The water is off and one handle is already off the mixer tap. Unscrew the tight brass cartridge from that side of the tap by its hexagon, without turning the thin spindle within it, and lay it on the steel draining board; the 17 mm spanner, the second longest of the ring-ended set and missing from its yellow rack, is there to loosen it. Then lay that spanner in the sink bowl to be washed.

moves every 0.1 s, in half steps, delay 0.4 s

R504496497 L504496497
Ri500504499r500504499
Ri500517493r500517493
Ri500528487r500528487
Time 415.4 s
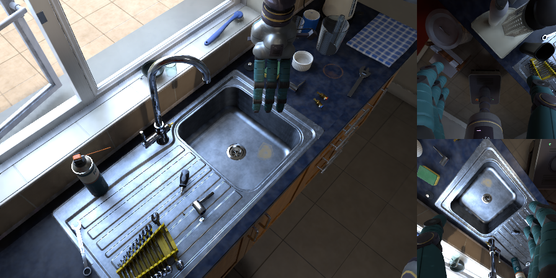C557 R546708442500600500500500400202t500381732i537616735m500616735r463616735e603576355 L426711225500600500500500600202t500620732i537383734m500383734r463383734e521574191

Ri500537478r500537478
Ri500527482r500527482
Ri500519485r500519485
Ri500510492r500510492
Ri500506495r500506495
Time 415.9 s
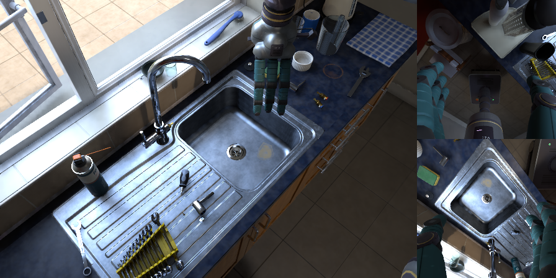C557 R546708442500600500500500400202t500381732i537644722m500616735r463644722e603576355 L426711225500600500500500600202t500620732i537383734m500383734r463383734e521574191

Rt500501500
R493496492500502500500t500506500m500494500 L504494504504500502500
R482496482500506500500t500512500m500489500 L510488516510498503500
R462496468500510500500t500511500m500489500 L517478533518496504500
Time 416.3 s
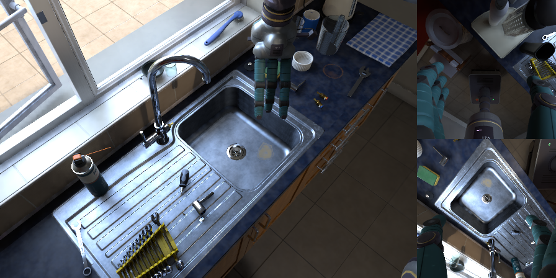C557 R546708442500600500500500400202t500380732i537665706m500616735r463665706e603576355 L426711225500600500500500600202t500620732i537383734m500383734r463383734e521574191

R443496453502514501500t500510499m500489499 L524468550527494505500
R427496441502518501500t500507499m500489499 L530462564533492505500
R419498435500520500500t500506500m500489500 L533460572537490507500
R414498435500520500500t500506500m500488500 L536458576537490507500
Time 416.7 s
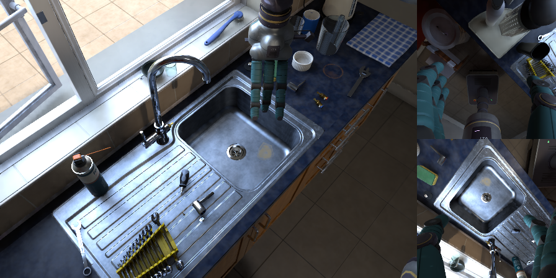C557 R543708440500600500497500400190t500389732i537661710m500607735r463661710e602576355 L427710228499600505499495600202t500620732i537383734m500383734r463383734e522573189

R416500435500520500500t500507500m500487500 L536458576538492508500
R416498435500520500500t500508500m500488500 L536458576539492506500
R417498434500518500500t500509500m500488500 L537460574539492506500
R417496434500518500500t500509500m500488500e464514509 L535462573541492507500
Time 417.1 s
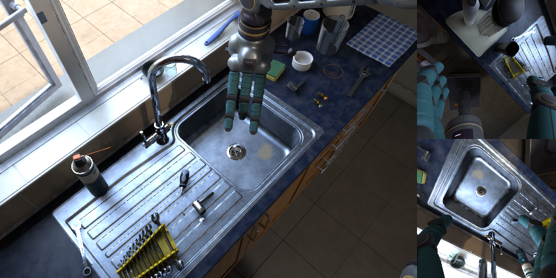C557 R524709426500600501480501402165t500399732i537661710m500592735r463661710e594573352 L434701246491595530493470595202t500619732i537383734m500383735r463383735e530564178

R417498434499520502500t500509500m500488500 L534464571541492507500
R425500440499518502500t500509500m500488500 L529466562538492505500
R434500449499514502500t500510500m500488500 L524470550533494505500
R442498455499512502500t500510500m500488500 L521476542530496504500
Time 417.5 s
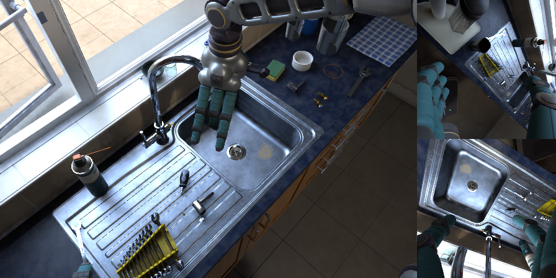C557 R508709414501600501467501406143t500407732i537661710m500578734r463661710e588573350 L439694261484585550491448585202t500619732i537383735m500383735r463383735e534561169

R449496459499512502500t500510500m500488500 L521480538528496503500
R456498462499510502500t500510500m500488500 L519482534525498504500
R461498467499510502500t500510500m500488496 L517482529523498503500
R462496470499508502500t500510499m500488488 L517484529521498502500
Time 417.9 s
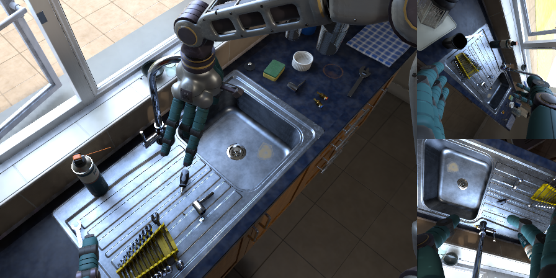C557 R492710402501600501454501411118t500417732i537661710m500564734r463661710e581575351 L444688275476570567489429570202t500619732i537383735m500383735r463383735e533563156

R461496467501510503500t500511499m500489482 L516484530523498503500
R458498463501510503500t500512500m500489481 L517484533524498505500
R456498462499510502500t500512500m500489488 L515480532524496505500
R454498463499510502500t500512500m500490494 L515476532525496504500e428658421
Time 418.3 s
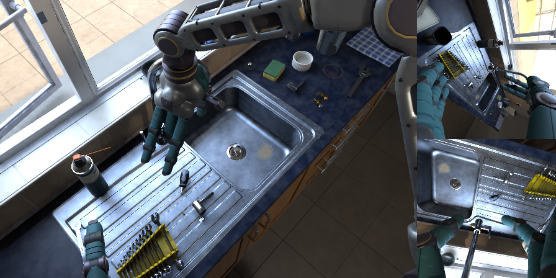C557 R481710394501600500446501416087t500430732i537661710m500546730r463661710e573577351 L448684284472558576489419557202t500619732i537383735m500383735r463383735e524575138

R452498462499512502500t500512493m500491498 L518478536528496503500e430666438
R449498459500512500500t500512487 L518478540530496506500e432676453
R447498458502512501500t500511482m500496500 L519476543530496506500e437680469
R441498453501514503500t500511482 L520476546533494505500e444680487
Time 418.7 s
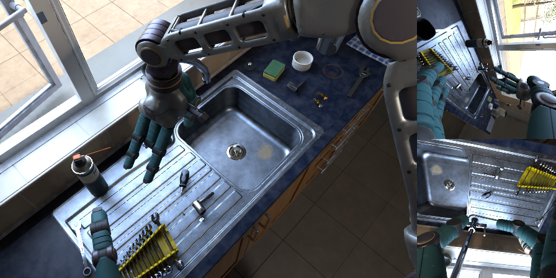C557 R473711387501600500440500420063t500442732i537661710m500533711r463661710e569578350 L450681291468548582490412547202t500619732i537383735m500383735r463383735e515592125

R433498446499518502500t500510488 L525476548535494506500e449680508
R423498439499520502500t500508494 L524476546532494507500e458666517
R418498436502520501500t500506499 L516482535524496505500e471636517
R417500434502520501500t500505501 L512488520517498502500
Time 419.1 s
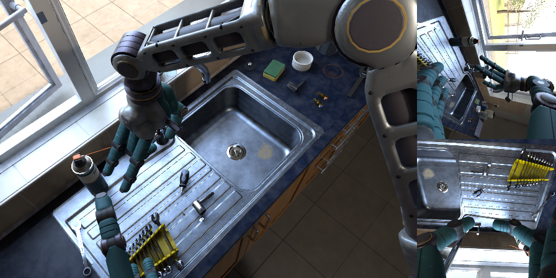C557 R461711379501600500432501427039t500458717i537661710m500526710r463661710e562581349 L453677300463532587492405531202t500619732i537383735m500383735r463383735e503620117

R417498434501520503500t500504501
R417498434501518503500i500503497m500499499r500503497 L505494498
R417498434501518503500t500504499i500500499m500495498r500500499e427542477
R416502435501520503500t500500499i500503497m500499500r500503497e428546475
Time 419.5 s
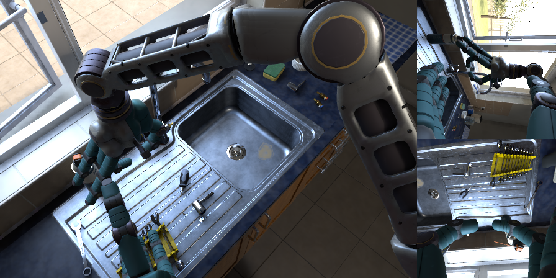C557 R442712364501600500420501440028t500468708i537661710m500525711r463661710e546588345 L456673309458514590495401513202t500619732i537383735m500383735r463383735e494651120

R418502436501518503500t500502499i500502498m500496499r500502498
R421506438501514503500t500501500i500506494m500502501r500506494 L503496499
R425510440503508504500t500501501i500506494r500506494
R429514444503504504500i500506494r500504496
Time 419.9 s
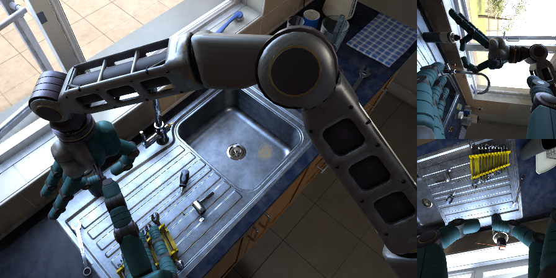C557 R426712352501600500412501452023t500472708i537658712m500523709r463658712e534593341 L457673309458512590495401511202t500619732i537383735m500383735r463383735e494654120

R432516448i500507494r500508493 L504496497
R436518450r500508493
R439518452
R449514459i500505495r500506495
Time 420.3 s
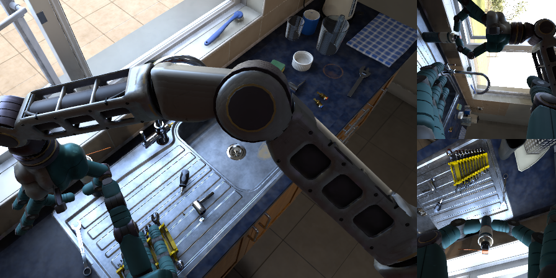C557 R407715338502600500408502461023t500472708i537656713m500524710r463656714e516606330 L457673309458512590495401511202t500619732i537383735m500383735r463383735e494654120

R465508471i500503497
R481502484i500503497r500502498
Ri500505495
hold
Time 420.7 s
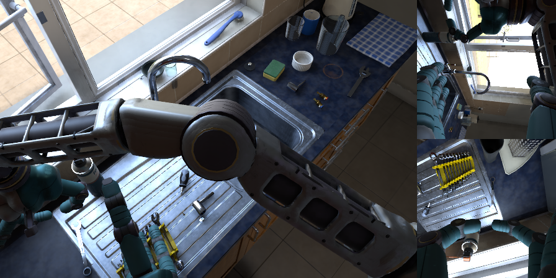C557 R395719329502600499408502461023t500473708i537662709m500524710r463661710e506615323 L456673309458512590495401511202t500619732i537383735m500383735r463383735e494654120

hold
hold
R502496496
hold
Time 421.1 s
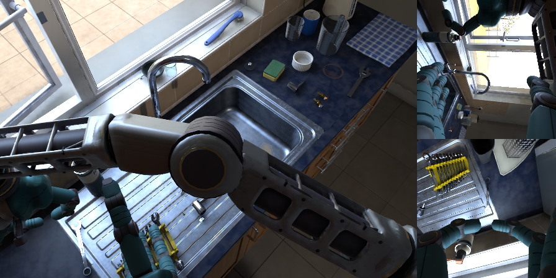C557 R391720326501600500408501461023t500473708i537661710m500524710r463664707e501619318 L457673309458512590495401511202t500619732i537383735m500383735r463383735e494654120

L504494496
L505492494
hold
hold
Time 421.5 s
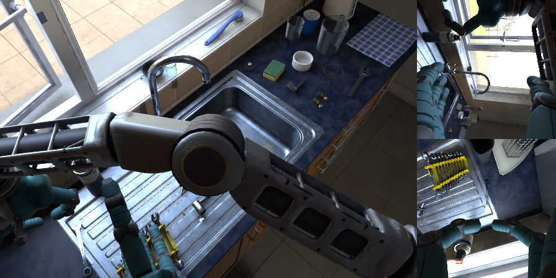C557 R391720326500600500408501461023t500473708i537661710m500524710r463664707e502619318 L456673309458512590495401511202t500619732i537383735m500383735r463383735e494654120

hold
R504498497 L503498499
R504504497e494524499 L503504499e499514502
R504514497e494536499 L504514497e499524502
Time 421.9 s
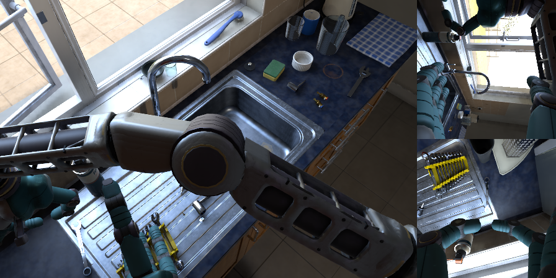C557 R391720326500600500408500461023t500473708i537661710m500524710r463664707e502619318 L457672309458512590495401511202t500619732i537383735m500383735r463383735e494654120

R505528498e493546496 L502528496e500536500
R504538497e492552494 L502538496e500546500
R504542497e492554494 L502542496e499552502
R504540497e492554494 L504540497e499552502
R504534497e492552494 L504534497e499544502
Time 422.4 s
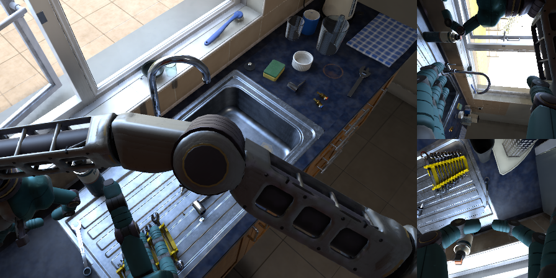C557 R391722326500600500408500461023t500473708i537661710m500524710r463664707e502621319 L457674309458512590495401511202t500619732i537383735m500383735r463383735e494656120

R504526497e492548494 L504528497e499538502
R504526497e492548494 L504528497e499534502
R504530497e492550494 L504532497e499536502
R502532496e490550493 L503532499e499538502
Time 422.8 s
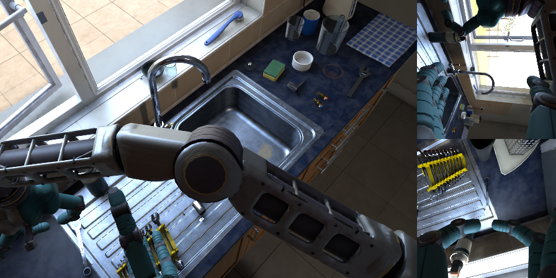C557 R391732326501600500408501461023t500473708i537661710m500524710r463664707e502629319 L457684309458512590495401511202t500619732i537383735m500383735r463383735e494665120

R502530496e491548491 L501530498e499536502
R504530497e493548492 L502530496e500538500
R504530497e492550494 L504530497e500538500
R504528497e492548494 L504528497e499536502
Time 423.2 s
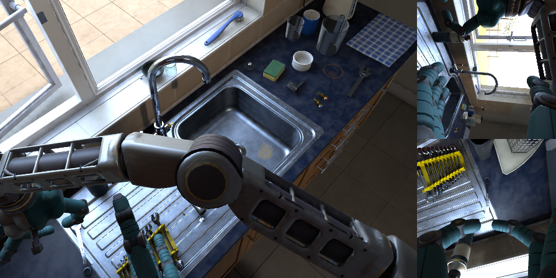C557 R391740326500600500408500461023t500473708i537661710m500524710r463664707e502638320 L457692309458512590495401511202t500619732i537383735m500383735r463383735e494675120

R503528499e492548494 L504528497e499536502
R503532499e492550494 L504532497e500538500
R504530497e492548494 L502530496e499536502
R504528497e493546492 L501528498e499536502
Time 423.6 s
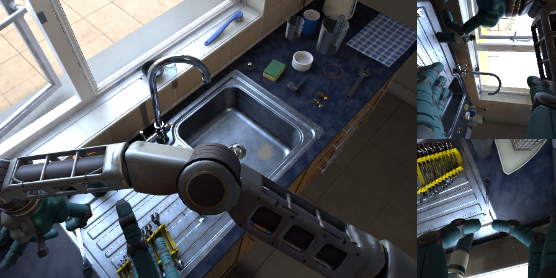C557 R391747326500600500408500461023t500473708i537661710m500524710r463664707e502646319 L457699309459512590495401511202t500619732i537383735m500383735r463383735e494682120

R504530497e493548492 L504530497e499538502
R504532497e492552494 L504534497e499540502
R502532496e492552494 L502532496e499540502
R501528498e492550494 L501530498e499538502
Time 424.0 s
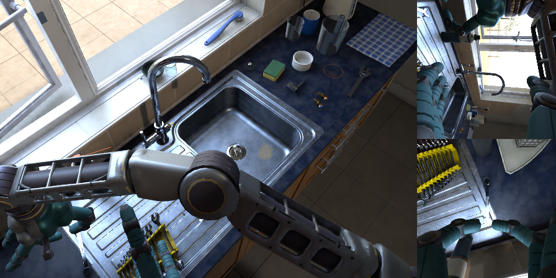C557 R391755326500600500408500461023t500473708i537661710m500524710r463664707e502653319 L457706309458512590495401511202t500619732i537383735m500383735r463383735e494689120

R503528499e492546494 L503528499e499536502
R505526498e494544495 L504528497e499534502
R504528497e495546493 L504528497e500532500
R504522497e493546492 L502522496e500528500
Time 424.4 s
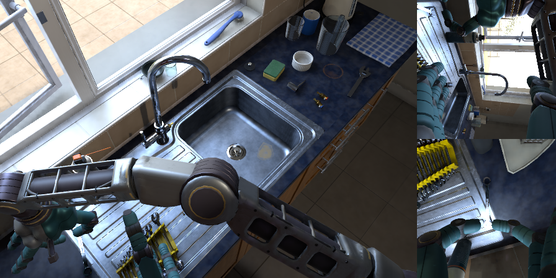C557 R391761326500600500408500461023t500473708i537661710m500524710r463664707e502659319 L457713309458512590495401511202t500619732i537383735m500383735r463383735e494695120

R501512498e494540490 L501512498e502518501
hold
R504494497 L504496497
hold
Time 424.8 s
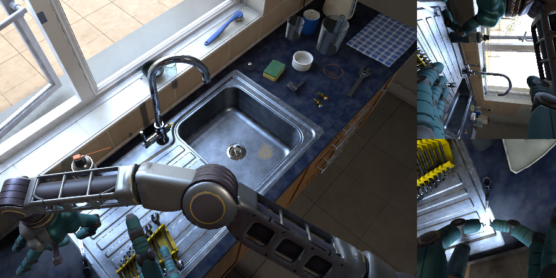C557 R391768326500600500408500461023t500473708i537661710m500524710r463664707e502666319 L457720309458512590495401511202t500619732i537383735m500383735r463383735e494702120

hold
hold
Li500499500r500499500
Li500489496r500489496
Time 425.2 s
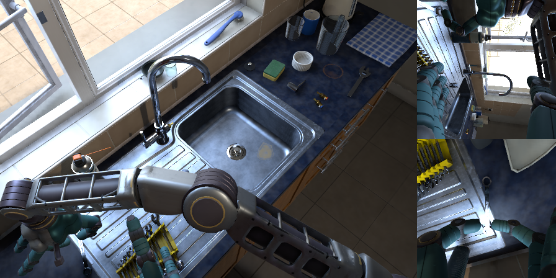C557 R391770326500600500408500461023t500473708i537661710m500524710r463664707e502669319 L457722309459512590495401511202t500619732i537383735m500383735r463383735e494704120

Li500473487r500473487
Li500468483r500468483
Li500474484r500474484
Li500479485r500479485
